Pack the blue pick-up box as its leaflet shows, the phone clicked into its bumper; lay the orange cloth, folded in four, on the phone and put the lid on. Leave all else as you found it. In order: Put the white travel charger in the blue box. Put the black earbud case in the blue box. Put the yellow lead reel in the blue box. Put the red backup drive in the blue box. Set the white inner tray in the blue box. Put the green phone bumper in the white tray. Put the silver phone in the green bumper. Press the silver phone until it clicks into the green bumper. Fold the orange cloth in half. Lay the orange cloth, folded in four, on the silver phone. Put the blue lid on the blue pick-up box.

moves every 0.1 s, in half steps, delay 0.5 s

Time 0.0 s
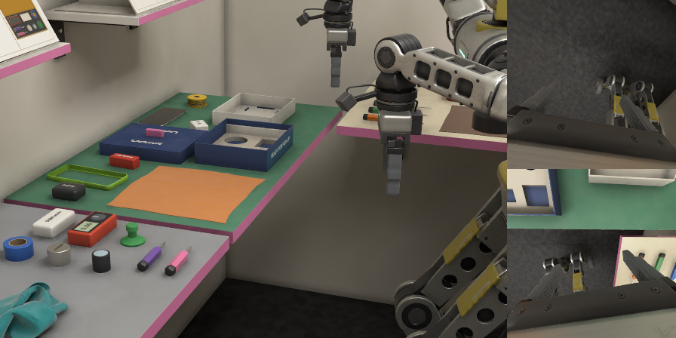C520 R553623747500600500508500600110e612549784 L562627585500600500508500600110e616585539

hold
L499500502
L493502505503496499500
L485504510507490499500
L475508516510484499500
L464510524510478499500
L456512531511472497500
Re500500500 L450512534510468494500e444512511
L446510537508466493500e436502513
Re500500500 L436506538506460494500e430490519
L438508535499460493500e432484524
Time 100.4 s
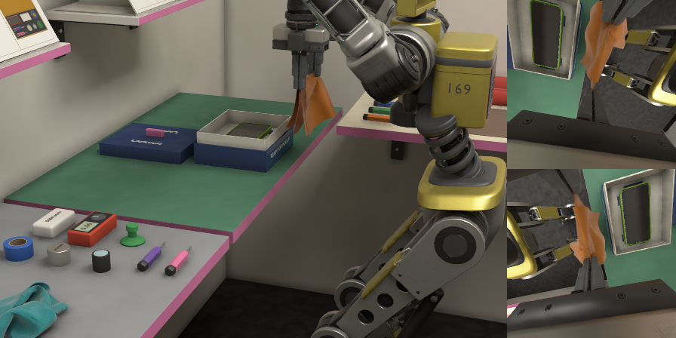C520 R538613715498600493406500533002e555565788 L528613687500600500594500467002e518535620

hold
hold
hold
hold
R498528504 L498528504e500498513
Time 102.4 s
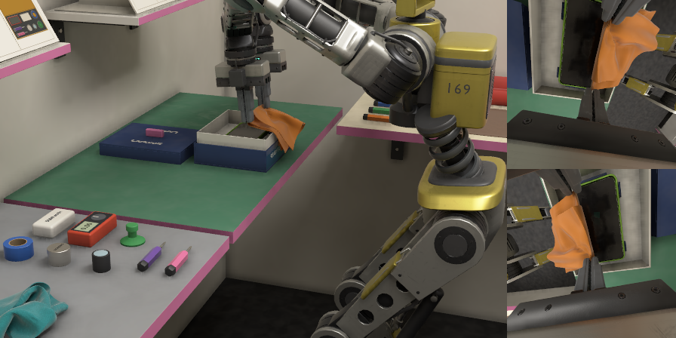C520 R508635726510599489406513531002e548582787 L498635698512599496594487468002e503552635

R485508506498500499500 L484506505498500499500
L495502502
hold
hold
hold
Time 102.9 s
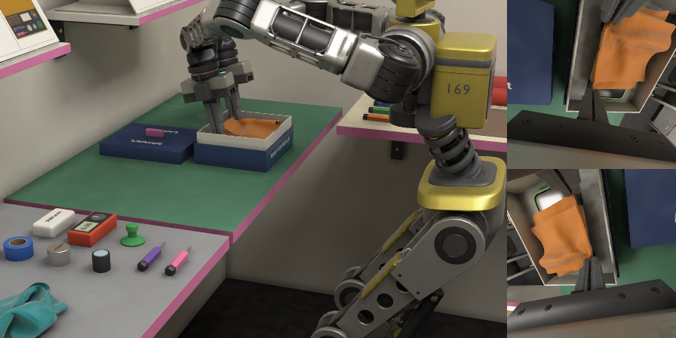C520 R492644731520597486408524531002e541588779 L483644703522597493592476469002e498566645

R500498500500500500512 L500498500500500500512
R500496500 L500496500
hold
R500494500 L500494500
R500474500 L500474500500502500500
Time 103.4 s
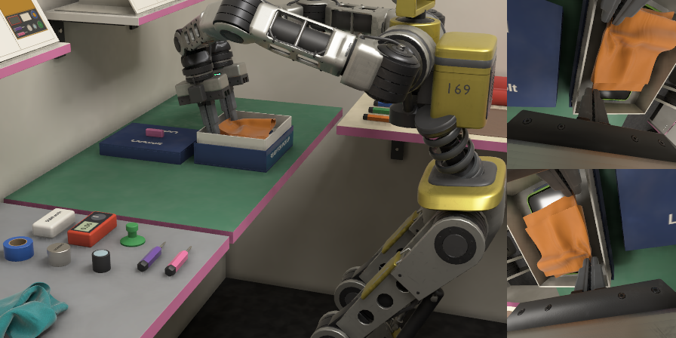C520 R490645731521597485408524531002e540589778 L481645704523597492592476469002e497568646

R501452503498500504500 L498452504499508502500
R504454523491502516500e531474540 L498450517497524510500
R509468546483504527500 L499464536493540517500
R513476564476504535500 L496478550493548521500
R514478567475504537526 L489486553493550521526
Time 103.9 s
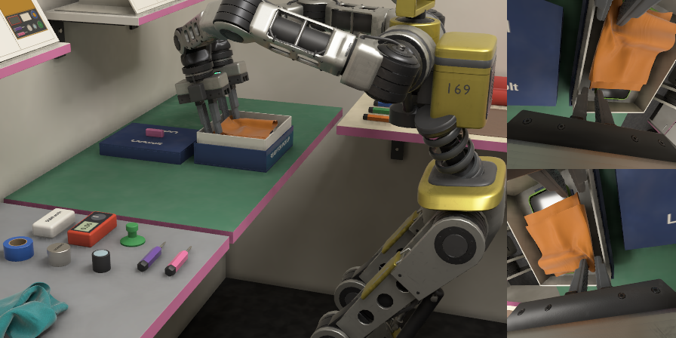C520 R490644732521597485408524531014e540589778 L481644704523597492592476469014e497567646

R511482551480502528500 L477486551494550524500
R507488533489502517500 L467482548496550525500
R501494514495502509500 L453482536497550523500
L442484523497550523500
L434490508497550521500
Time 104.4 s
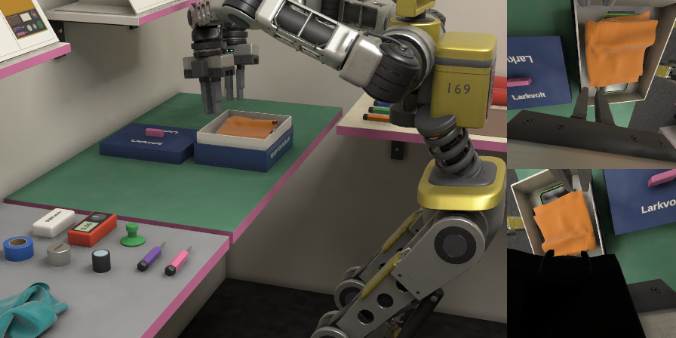C520 R492633742499596472405508531014e552586791 L480634712507598483581485443016e502562654

L432494499496550520500
L433504498497552519500
L437516498499554515500
L441530500500554512500
L448538504501554507500
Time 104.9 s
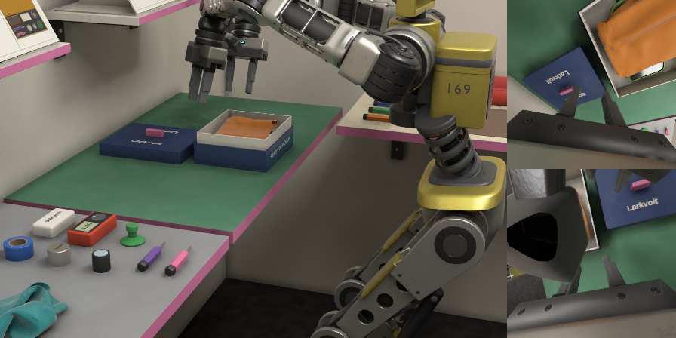C520 R494631748487593465405499532040e564588800 L469629722477596483548496412040e507562665

L459544508501552503500
L470544509503546499500
L485536508503534499500
L494524506503522499500
L500510504501510498500
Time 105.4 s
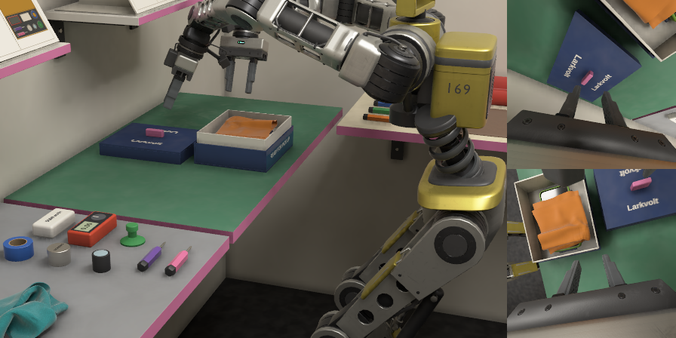C520 R494631748488593465405499532040e564588800 L452633722459591498501498400040e503564660

hold
L500500500500500500500
hold
hold
hold
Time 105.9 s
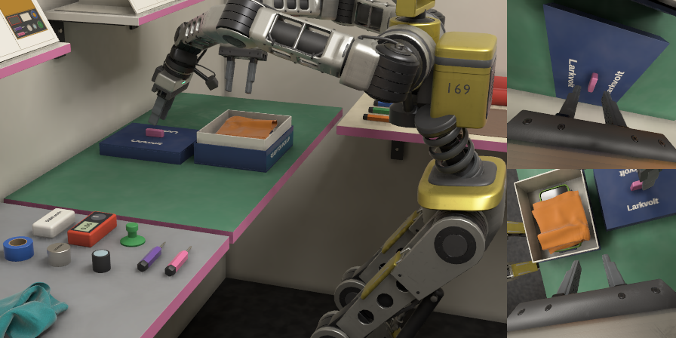C520 R494631748488593465405499532040e564588800 L446642723460591512470500405040e498572654

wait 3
L498520499
L494538499
R497500501 L493542501
L495528502
L497516501
hold
hold
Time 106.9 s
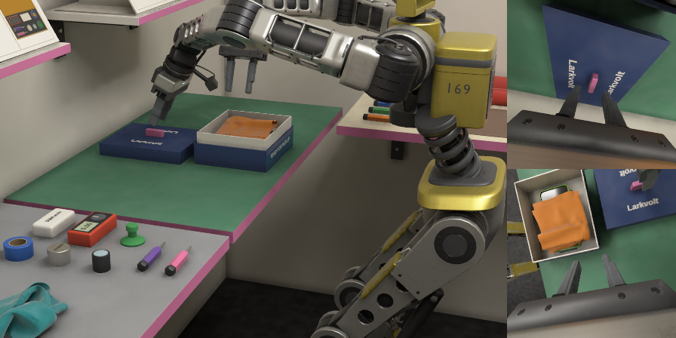C520 R494631748488593465405499532040e564588800 L446644723461591512469500405040e498573654

L500498500500500500468
hold
hold
hold
hold
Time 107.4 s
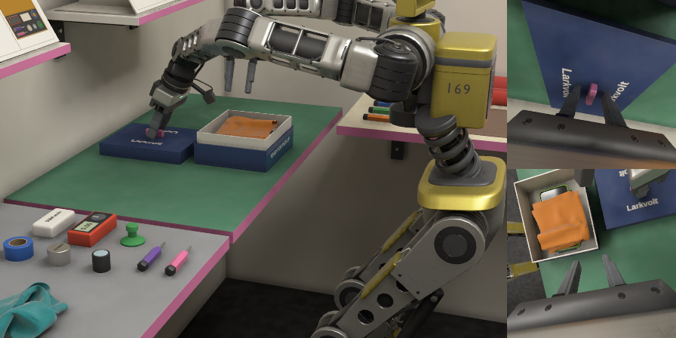C520 R493631748488593465405499532040e564588800 L445651723461591512469500405040e498577656

L500500500500500500495
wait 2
L499472502501510503500e502478492
L500444504503520506500
L503422506504534509500
L510418510503544511500
L523424512501546510500
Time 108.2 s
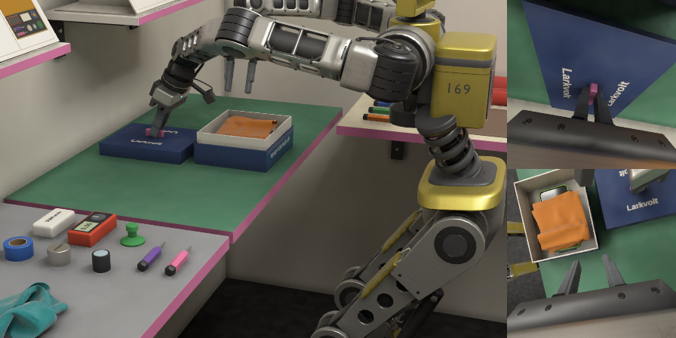C520 R493631748488593465405499532040e564588800 L445650723461591512469500405011e498577656

L535438507501544507500
L546460491499544502500
L557482470498544499500
L559494450498546499500
L559498438497550496500
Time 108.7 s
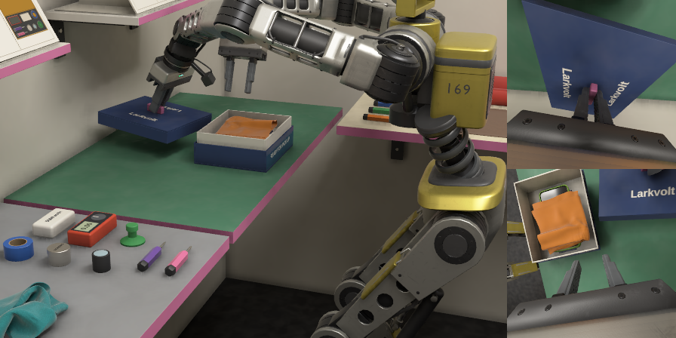C520 R493631748488593465405499532040e564588800 L446634725460588526444499417011e498569649

L560496432497552494500
L565494435497552494500e506510417
L573490449497552494500
L582486467498552492500
L588490493498552492500
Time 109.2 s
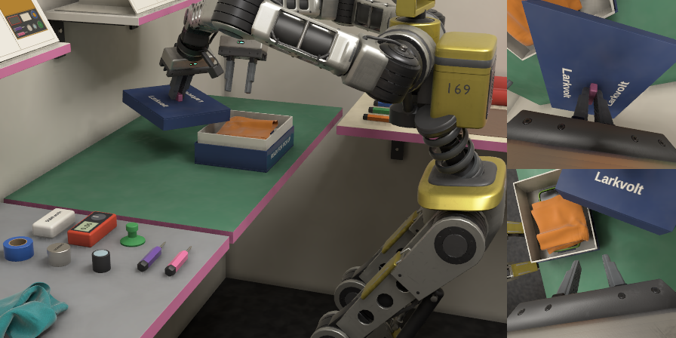C520 R493631748488593465405499532040e564588800 L460626718472587539415496447011e497563632

L586496517498550492500
L578506533498548495500
L563512539500542496500
L541518529501532498500
L521518516501520498500
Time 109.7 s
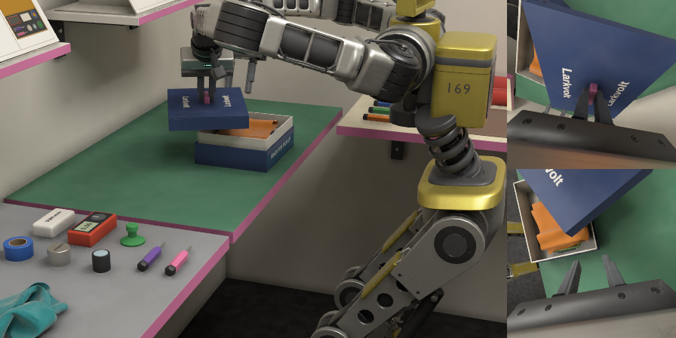C520 R493631748488593465405499532040e564588800 L479624705497589545400501493011e498566612

L508510507
hold
hold
L498500499500500500500
hold
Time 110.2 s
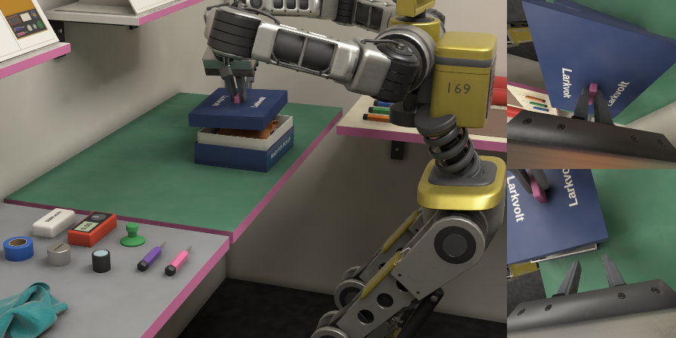C520 R493631748488593465405499532040e564588800 L495626712516589542404504528011e496570618

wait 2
L505514503
L510526503
L513524505
L513510505e502492505
L509502505e502490505
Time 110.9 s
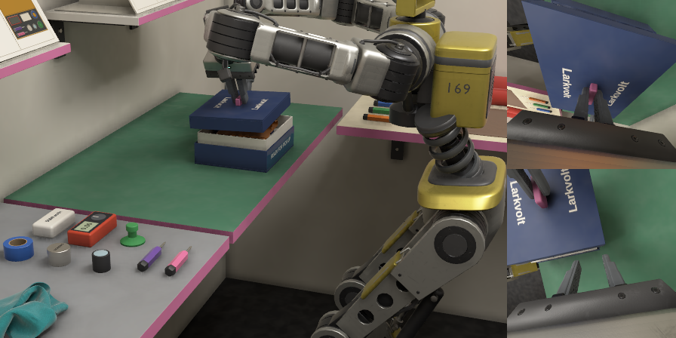C520 R493631748488593465405499532040e564588800 L496627713518589541405505532011e495571619

Le501496503
hold
hold
L500500500
L500504500498498504500
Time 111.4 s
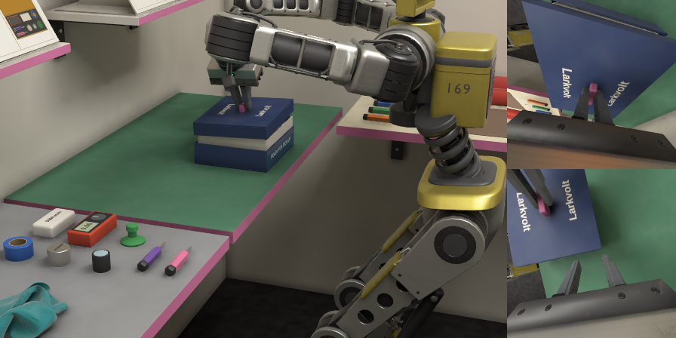C520 R493631748488593465405499532040e564588800 L498631714518589541405505532011e495572620

L502508501496498507500
L502510501495500509500
L502512501498500508500
L500512500
L500510500500500500500
L498512499
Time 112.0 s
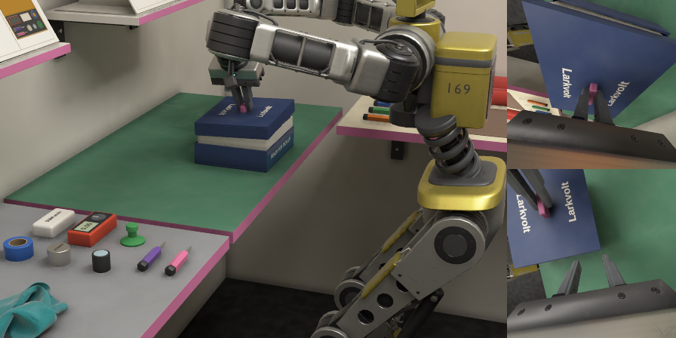C520 R493631748488593465405499532040e564588800 L499632714517590541405504531011e495571621

L500512500
L500512500
L500512500
L498512499
L498508499
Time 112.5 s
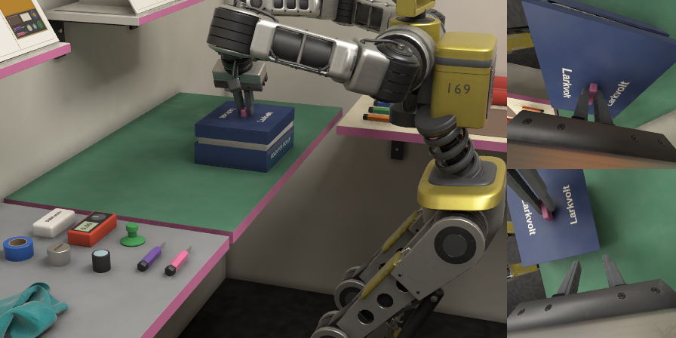C520 R493631748488593465405499532040e564588800 L499634715512591539405500531011e495570622

hold
R500500500 L500504500
hold
hold
R513486518498500499510 L500502500500500500515
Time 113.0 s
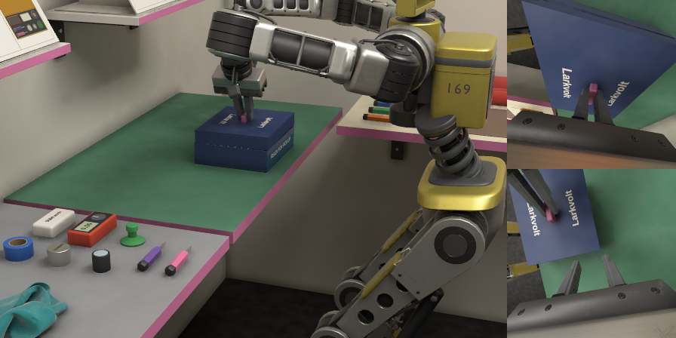C520 R493631748488593465405499532040e564588800 L499638715513591539405500532011e495572623

R527472538 L500500500
R536464547
R535466544 L500494500
R527474533 L500478500
R518484521 L499460497
R509492509 L497456480
L495462459
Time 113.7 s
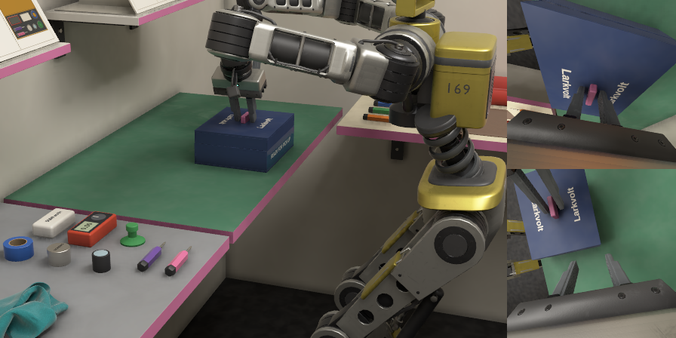C520 R496628752488593465405500532050e567588802 L499638714513591539405500532026e495572623

L492468434
L490472417500500500524
L490472417
L494474428e527498433
L495480450e522496455
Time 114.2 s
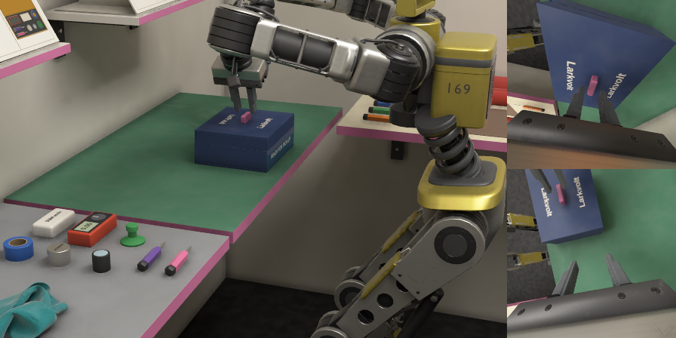C520 R503622759488593465405500532050e575586805 L499632714513591539405500532026e496569620

L497488469
L499496486
hold
L500500500
hold
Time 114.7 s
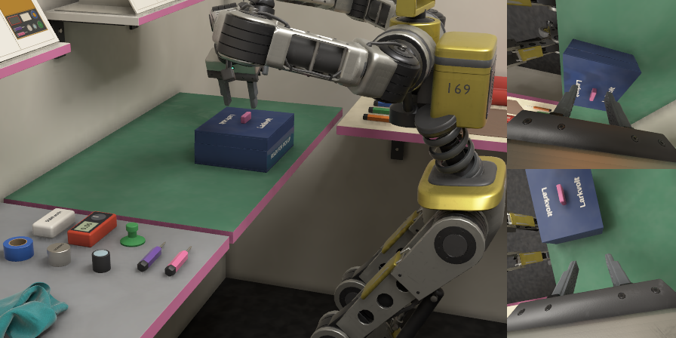C520 R503622759488593465405500532050e575586805 L497623693512591539405499531050e502569601

hold
hold
hold
hold
hold
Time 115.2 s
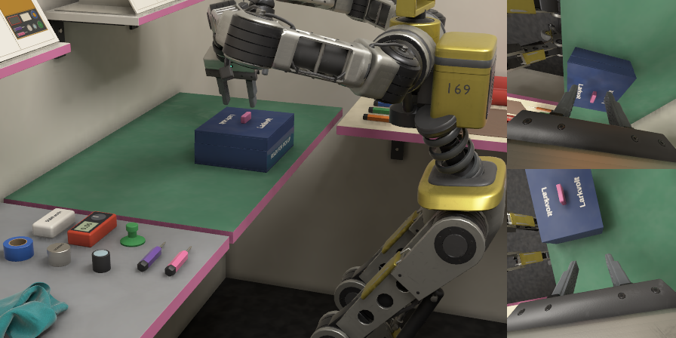C520 R503622759488593465405500532050e575586805 L496622689513591539405500532050e503569597

hold
hold
hold
hold
hold
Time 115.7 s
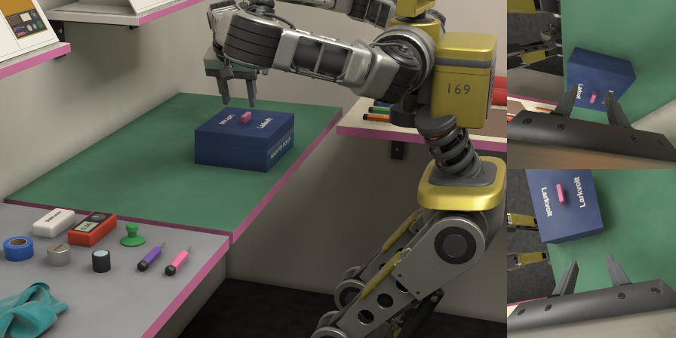C520 R503622759488593465405500532050e575586805 L496622689513591539405500531050e503569597

done
